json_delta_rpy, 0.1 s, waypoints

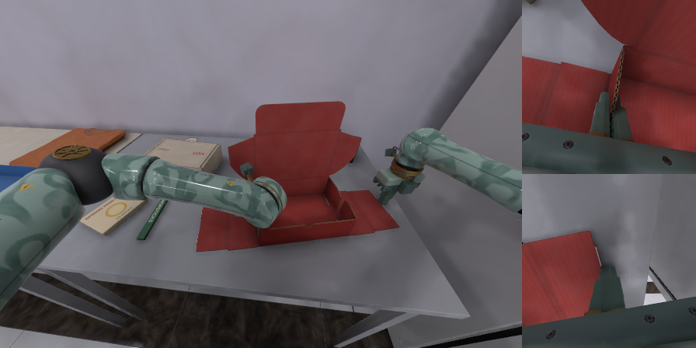R 589 -399 12, 1 -1 -100, 13 -99 1, 0. L 550 16 35, 61 8 -79, 14 -99 0, 2. Base. Head 0 40. Camera 211 -1 444, 77 0 -64, 0 -100 0

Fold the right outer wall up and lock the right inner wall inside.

{"right": {"position": {"x": 1.2, "y": 5.9, "z": 7.4}, "rotation": {"roll": 0.5, "pitch": 0.2, "yaw": 0.1}}, "left": {"position": {"x": 1.6, "y": -0.3, "z": -10.0}, "rotation": {"roll": -0.4, "pitch": 1.0, "yaw": -0.7}, "grip": 0.00}, "head": {"pan": -0.8, "tilt": 0.5}}
